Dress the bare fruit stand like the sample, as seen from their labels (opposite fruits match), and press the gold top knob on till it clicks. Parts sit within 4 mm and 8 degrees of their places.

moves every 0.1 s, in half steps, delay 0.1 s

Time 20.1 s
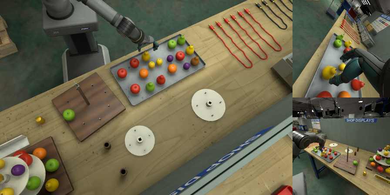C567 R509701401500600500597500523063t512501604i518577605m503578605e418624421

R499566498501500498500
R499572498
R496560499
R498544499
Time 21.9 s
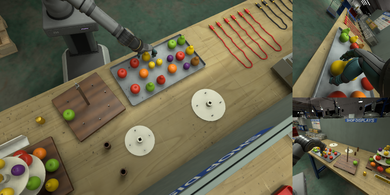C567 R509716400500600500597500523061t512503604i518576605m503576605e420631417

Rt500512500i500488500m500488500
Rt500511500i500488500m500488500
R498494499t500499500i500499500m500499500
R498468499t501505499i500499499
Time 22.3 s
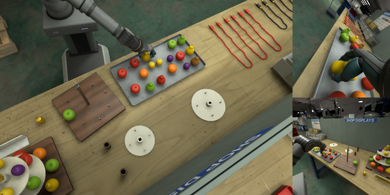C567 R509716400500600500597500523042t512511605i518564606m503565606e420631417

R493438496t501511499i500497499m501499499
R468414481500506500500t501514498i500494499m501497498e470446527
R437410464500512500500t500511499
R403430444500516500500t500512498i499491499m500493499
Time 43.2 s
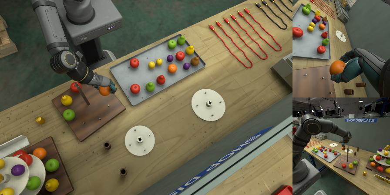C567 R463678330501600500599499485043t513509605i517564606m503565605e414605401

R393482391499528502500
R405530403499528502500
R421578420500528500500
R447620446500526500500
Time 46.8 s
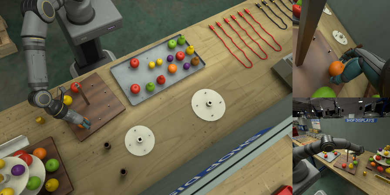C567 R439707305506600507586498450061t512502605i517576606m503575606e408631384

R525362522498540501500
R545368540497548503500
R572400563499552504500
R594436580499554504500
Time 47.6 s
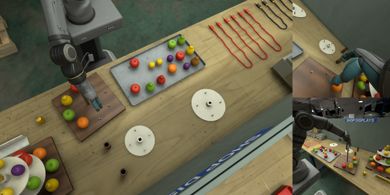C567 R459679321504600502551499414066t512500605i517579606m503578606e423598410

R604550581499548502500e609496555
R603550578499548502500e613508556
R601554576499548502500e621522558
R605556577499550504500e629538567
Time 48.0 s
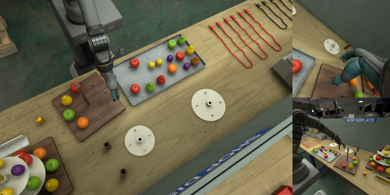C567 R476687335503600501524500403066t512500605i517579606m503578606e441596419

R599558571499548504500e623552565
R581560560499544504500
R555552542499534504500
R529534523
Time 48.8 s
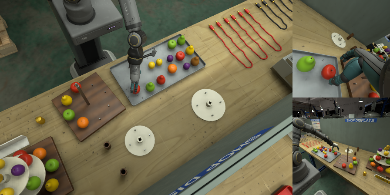C567 R496701350500600500488500401066t512500605i517579606m503578606e466608432

R498524499
R498548499
R498566499
R499564498
R499550498
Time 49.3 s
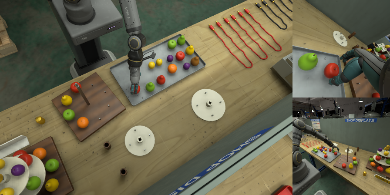C567 R496707350500600500488500401066t512500605i517579606m503578606e469611431

R498536499
hold
R498508499
hold
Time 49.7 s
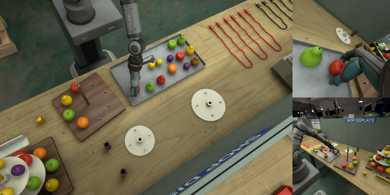C567 R496715350500600500488500401066t512500605i517579606m503578606e473615430

hold
Rt501502500m500498500
R498502499t501507500i500495500m500492500
Rt500511500i500491500m500488500
Rt500511500m500488500
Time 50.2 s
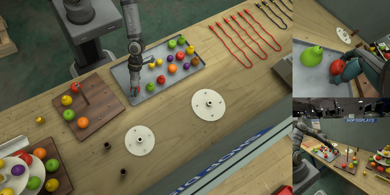C567 R496715350500600500488500401058t513504605i517576606m503574606e473616430

Rt500510500i500492500m500488500
R501494498t500505500i500491499m500490500
R501470498t500497499i500491499m501500499
R496442493t500501500i500500499m501498499
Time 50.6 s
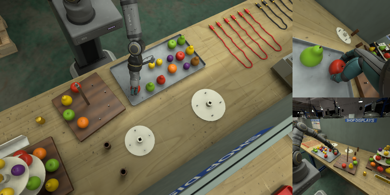C567 R496715350500600500488500401044t513509605i517566606m503564607e473616430

R470430467500504500500t500509499i500500499m500497498
R441436436500508500500t501515499i500499500m500495499
R414458406500514500500t501515499i500495500
R402474390501516498500i500493500m500493499
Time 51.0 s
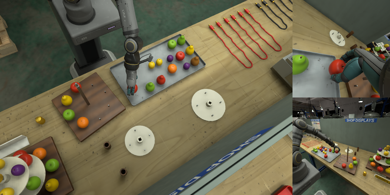C567 R491704344500600500486500401043t513510604i518567605m503565606e468610429

R398486382501518498500i500492499m500492498
R396488382500518500500t500513498
R393490385500518500500m501492498
R393494393500516500500
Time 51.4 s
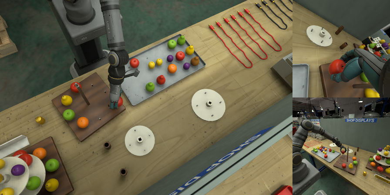C567 R474702325500600501476501403042t513510605i518566605m503564605e461610415

R403506415498514499500
R419520440498512499500
R449520467498508499500
hold
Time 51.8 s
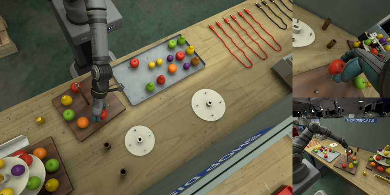C567 R458703311500600500468500405042t513510604i518566605m504564605e455615404

hold
R498500499
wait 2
R501504498503500503500
R499510498505500504500
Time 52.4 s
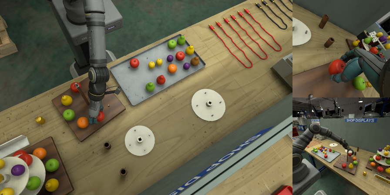C567 R456704310500600500467500406042t513510604i518566605m504564605e454616402

R499518498505500504500
R498520499
R498522499
R500520500
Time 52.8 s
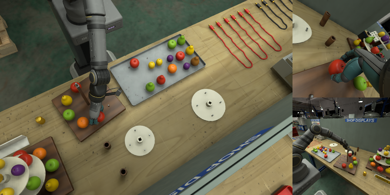C567 R456707310498600503467502406042t513510604i518566605m504564605e454618400

R500520500
R500516500
hold
R500504500
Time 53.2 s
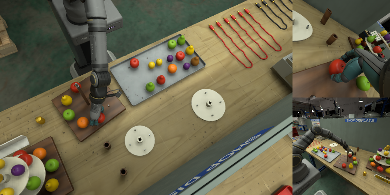C567 R456710310498600503467502406042t513510604i518566605m504564605e455620400

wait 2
Rt500507500i500497500m500496500
R500498500t501500500i500499500m500499500
Rt500499500i500501500m500501500
R500498500502500501500t500499500i500502500m500502500
Rt500498500i500502500m500502500
R500494500t500497500i500503500m500503500
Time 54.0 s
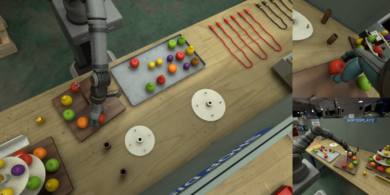C567 R456710310498600503467502406047t513508605i518568605m503566606e455620399

R500468500t500493500i500508500m500510500
R509442507t500492500i500510500m500512499
R541432532498490499500t500495500m500509499
R576440563498480499500
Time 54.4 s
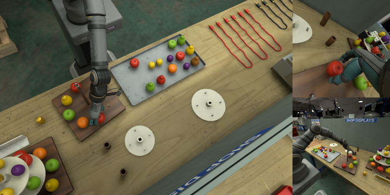C567 R457704310498600503467502406063t513501605i518576606m503577605e454618401

R607456586498470499500
R618468597500466500500
R622476600500462500500
R621478602501462498500
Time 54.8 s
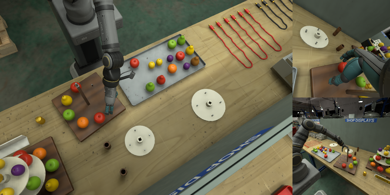C567 R474697324498600501483501401066t513500605i518578605m503579605e457609412

R621482602501462498500
R621486602501464498500
R623492603501464498500
R623496603501464498500
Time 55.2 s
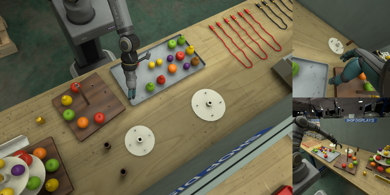C567 R495694341498600501505501400066t513500605i518578605m503579605e459604423

R623502603501462498500
R622506600500462500500e517504530
R622510600501462498500
R622512600501462498500
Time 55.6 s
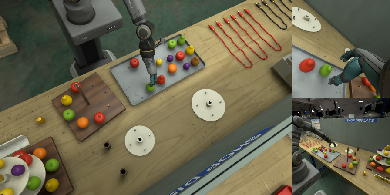C567 R516695359499600500527500404066t513500605i518578605m503579605e462604431

R622514600501464498500
R616520597501464498500
R597528583501468498500
R575536565501474498500
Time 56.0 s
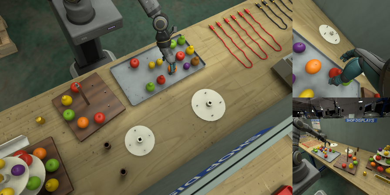C567 R536697376499600500546500411066t513500605i518578605m503579605e467607435

R546530538501482498500
hold
hold
hold
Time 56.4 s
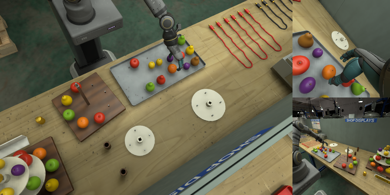C567 R544702382500600500555500417066t513500605i518578605m503579605e471612436

R498498499
hold
R498512499
R499534498
R499556498
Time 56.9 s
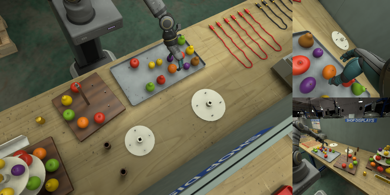C567 R544703382500600500555500417066t513500605i518578605m503579605e471612436

R499564498
R498556499
R498542499
R498526499
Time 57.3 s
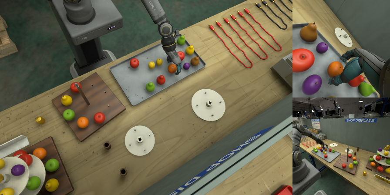C567 R544713382500600500555500417066t513500605i518578605m503579605e475617436

hold
hold
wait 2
Rt500505500i500495500m500494500
R499500498t500511500i500489500m500489500
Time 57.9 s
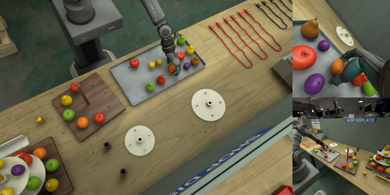C567 R544715382500600500555500417066t513500605i518578605m503579605e476619437

Rt500512500i500488500m500488500
Rt500511500i500489500m500488500
R498500499t500510500i500488500m500488500
R498496499t500501500i500499500m500501500
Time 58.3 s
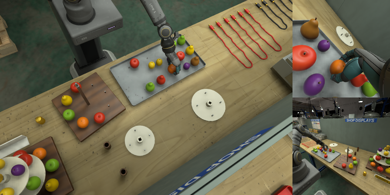C567 R544715382500600500555500417045t513510605i518567606m503567605e477619437

R498470499t500507499i499498499m500501499
R492442498t500513499i499496499m500500499
R458424486500496500500t500513498i499493499m500497499
R420426476500490500500t501513498i500491499m500494499
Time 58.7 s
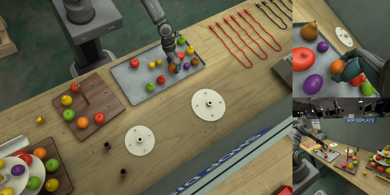C567 R544712382500600500555500417044t513510605i518567605m503567605e475617437

R383442465500484500500i500490499
R364458460500482500500
R355468460500482500500
R355474460501482502500
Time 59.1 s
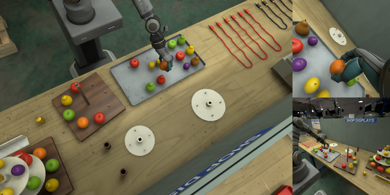C567 R528701378501600500561499421043t513511604i518566605m503566605e462604434

R371480464501482502500
R384486468501484502500
R398490472500486500500
R406494474500488500500
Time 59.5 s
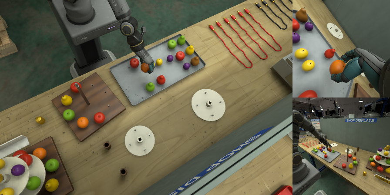C567 R506698371500600500569500428043t513511604i518566605m503566605e445595427

R414496474500490500500
R416498475502490501500
R416498475502490501500
R408500472502488501500
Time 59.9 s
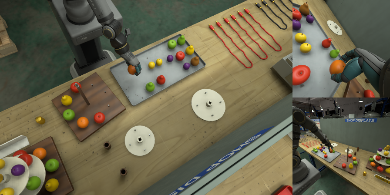C567 R491697367500600500574500432043t513511604i518566605m503566605e431593421

R405502469500488500500
R393504466501486498500
R378508462501484498500
R364512458501484498500
